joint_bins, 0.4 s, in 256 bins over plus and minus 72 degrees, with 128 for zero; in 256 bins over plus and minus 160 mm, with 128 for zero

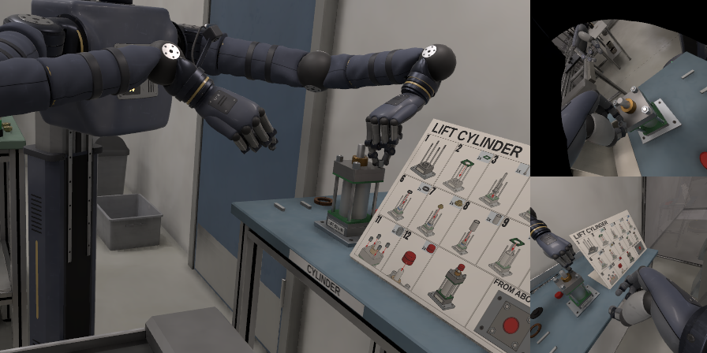R joints 77 55 -74 132 47 -59 110, 495 -64 205, 12 70 -71, 99 -17 0, 11, tips 15 28 124, 15 65 125, 6 43 74, -10 40 66, -21 39 60. L joints 84 20 -61 40 104 -104 -94, 632 162 168, 5 -4 -100, 47 88 -1, 1, tips 15 -35 124, 16 -58 125, 7 -45 63, -10 -42 56, -22 -42 51. Torso joints 677. Base. Camera 1055 -956 427, -51 82 -26, 84 54 9

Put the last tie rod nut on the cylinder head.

128 128 128 128 128 128 128 31 128 128 128 128 128 128 128 128 128 128 128 128 128 128 128 131 123 127 118 126 122 116 0 128 128 128 128 128 128 128 128 128 128 128 128 128 128 128 128 128 128 128
